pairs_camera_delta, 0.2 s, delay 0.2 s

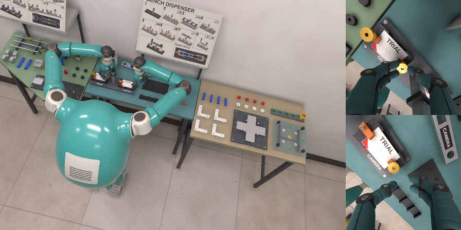R -218 -205 1903, -10 44 89, 70 -60 38, 26, tips 0 -22 145, 12 21 147, -12 21 147. L -432 -258 1911, -17 50 85, 84 -38 39, 16, tips 0 17 145, 12 -16 146, -12 -16 146. Base. Camera 2462, 13 -47 -87

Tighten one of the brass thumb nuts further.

R: position x=+101 y=+33 z=+10 rotation rx=-4.4 ry=+13.9 rz=+29.0 grip=+3 thumb thumb_x=+0 thumb_y=-2 thumb_z=+0 index index_x=+0 index_y=+1 index_z=+0 middle middle_x=+0 middle_y=+1 middle_z=+0 | L: position x=-2 y=+0 z=+1 rotation rx=+4.7 ry=-16.6 rz=-30.3 grip=+7 thumb thumb_x=+0 thumb_y=+4 thumb_z=+0 index index_x=+0 index_y=-3 index_z=+0 middle middle_x=+0 middle_y=-3 middle_z=+0 | base forward=+0 left=+0 turn_left=+0.0
